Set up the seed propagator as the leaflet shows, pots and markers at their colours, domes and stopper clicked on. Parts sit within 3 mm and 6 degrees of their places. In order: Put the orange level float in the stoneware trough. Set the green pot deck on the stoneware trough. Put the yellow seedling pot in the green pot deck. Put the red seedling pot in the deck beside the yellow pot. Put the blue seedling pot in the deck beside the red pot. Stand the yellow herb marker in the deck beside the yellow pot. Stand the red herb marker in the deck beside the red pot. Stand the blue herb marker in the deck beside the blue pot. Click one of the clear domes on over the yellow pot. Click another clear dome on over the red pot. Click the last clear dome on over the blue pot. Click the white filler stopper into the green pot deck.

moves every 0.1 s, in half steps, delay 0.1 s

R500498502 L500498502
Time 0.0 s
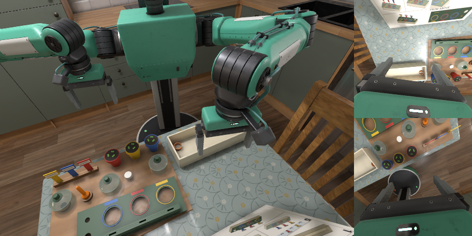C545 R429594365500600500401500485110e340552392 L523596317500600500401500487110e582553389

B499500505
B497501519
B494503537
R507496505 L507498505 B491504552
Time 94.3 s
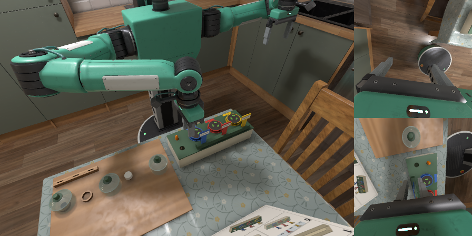C545 R501617350500600500459500591027e407556352 L608591459501600499409500459110e629577541

R397530472e409522523
R404534473e417520525
R421544478
R442552484
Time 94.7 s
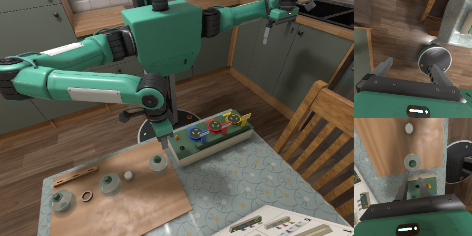C545 R480624343500600500459500591030e387561356 L608591459500600499409500459110e629577541

R470540491
R489526498500500500503
R498512500
R498506502
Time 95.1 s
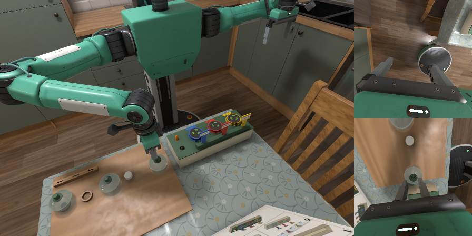C545 R472632340500600500459500591032e380566358 L608591459501600500409500459110e629577541

hold
R498500500
hold
hold
hold
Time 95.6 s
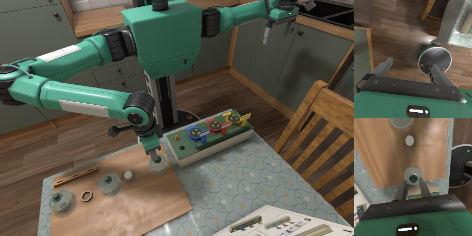C545 R472633340500600500459500591033e380567358 L608591459501600500409500459110e629577541

hold
hold
R500500502
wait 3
R503506504
R509516506
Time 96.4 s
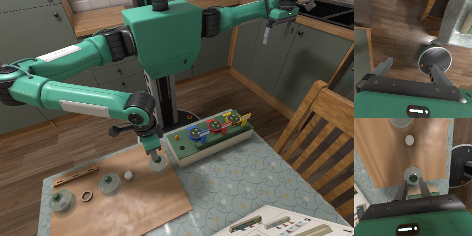C545 R472634340500600500459500591033e381567358 L608591459501600500409500459110e629577541

R509532506
R507540505
R503534504
R500520502500500500496
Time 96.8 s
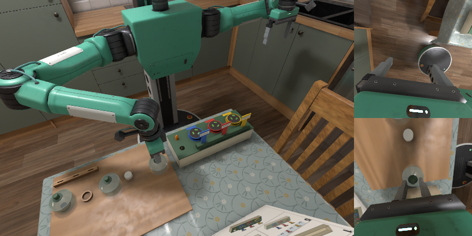C545 R474641341500600500459500591033e383569357 L608591459501600500409500459110e629577541

R498510502
R498506502
hold
hold
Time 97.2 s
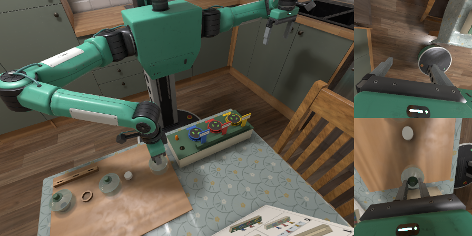C545 R475643342500600500459500591029e383571357 L608591459501600499409500459110e629577541

R498498500498500500471
hold
R498498500500500500500
hold
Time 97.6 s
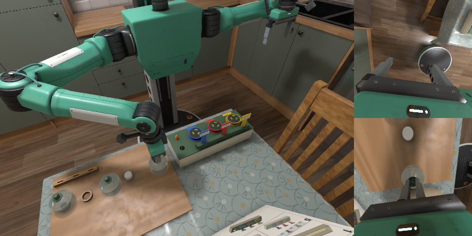C545 R475643341500600499459500591014e383571356 L608591459501600500409500459110e629577541

hold
hold
R498484502
R498466502e500482502
R503438504e501468504
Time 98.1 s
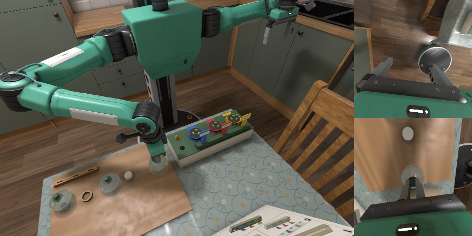C545 R475642341500600500459500591014e383570357 L608591459501600500409500459110e629577541

R509414506
R521402514
R532402521
R546412528
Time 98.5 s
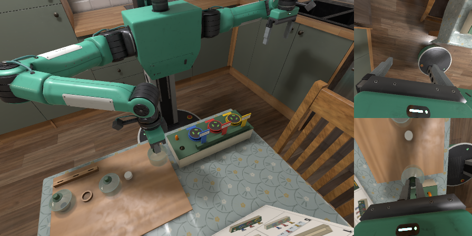C545 R477626343500600500459500591014e384563357 L608590459501600499409500459110e629577540

R557424534e555458488
R571436542e571454487
R578446547
R582460548
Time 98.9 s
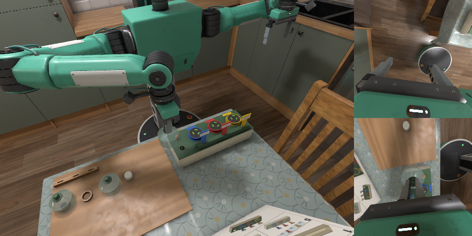C545 R489609350500600500459500591014e396553355 L608590459501600500409500459110e629577541

R584470550
R587478551
R589484553e593478499
R589490551502500498500e594482503
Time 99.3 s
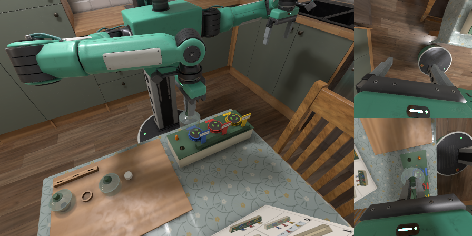C545 R508602361499600500459500591014e414548353 L609591459501600500409500459110e629577541

R589494551e594488505
R587500553e597494509
R587506553e596498513
R587516551e597504517
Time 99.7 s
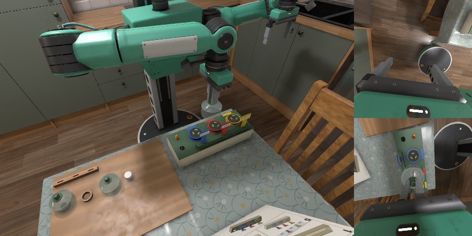C545 R530602374500600501459499591014e440544356 L609591459501600500409500459110e629577541

R584526548e595510519
R577542545
R566556539
R543566527
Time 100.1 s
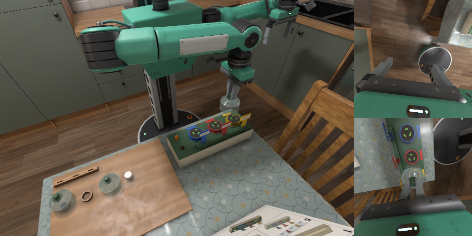C545 R546608383499600501459499591014e455546359 L609591459501600500409500459110e629577541

R523566514
R505550505
R498530502
R496512501
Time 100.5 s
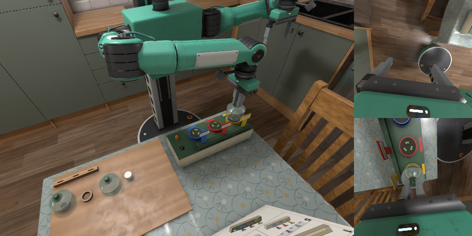C545 R553621387500600501459499591014e463553360 L609591459501600500409500459110e629577540

hold
R498498500
hold
R498500500
R498504502
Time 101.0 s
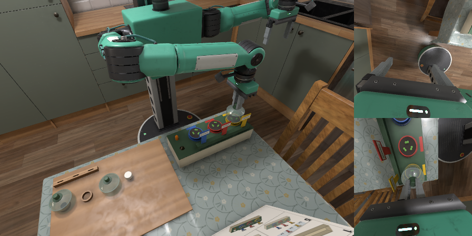C545 R553623387500600501459499591014e464554359 L609591459501600499409500459110e629577541

R498510502
R496512503
R496512501
R498508500
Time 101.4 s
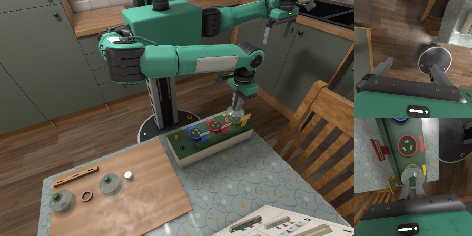C545 R553625387500600501459499591014e464555359 L609591459501600499409500459110e629577541

hold
hold
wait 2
R496500501
R498504500
